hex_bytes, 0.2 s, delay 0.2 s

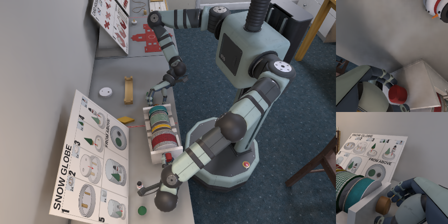R -50 774 675, -9 67 -74, -92 -34 -19, 40, tips 13 13 104, 18 65 105, 3 66 105, -11 66 102. L -1 776 409, -19 0 98, -50 -86 -10, 40, tips 13 -13 104, 20 -66 106, 6 -66 105, -8 -34 55. Base. Camera 839, 0 77 63, 100 0 0

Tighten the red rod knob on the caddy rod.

8107FA80380C7FF7F887080081A8008027E18028007E07F78007E98007F07F97F98008008008957FF7DE80080082880080081F800800800800800800800
